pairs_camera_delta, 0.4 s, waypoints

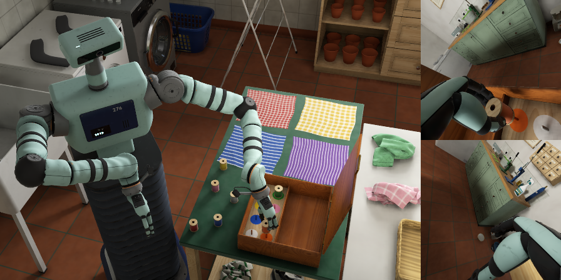R -210 269 1581, 5 72 69, 39 63 -67, 81, tips 13 -10 103, 18 89 104, 3 90 105. L 202 302 1733, 5 72 70, -56 -56 61, 24, tips 13 -21 104, 18 -59 105, 3 -56 105. Base. Camera 1550, -5 -72 -69

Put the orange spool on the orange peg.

L: position x=+2 y=+7 z=+7 rotation rx=-0.1 ry=+0.2 rz=-0.1 grip=-15 thumb thumb_x=+1 thumb_y=-10 thumb_z=-2 index index_x=+0 index_y=+8 index_z=-2 middle middle_x=+1 middle_y=+2 middle_z=-1 | base forward=+0 left=+0 turn_left=+0.0
